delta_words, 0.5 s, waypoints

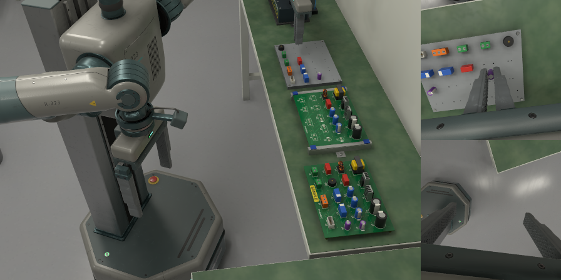R -177 772 685, 0 100 0, -37 0 -93, 128. L 234 963 1494, 0 100 0, -8 0 100, 12. Base. Camera 1039, -5 69 72, 100 7 0

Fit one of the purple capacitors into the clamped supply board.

R down 1 near 1 tipaway 0 L right 30 up 10 near 197 tipaway 0 close 12 B500500500
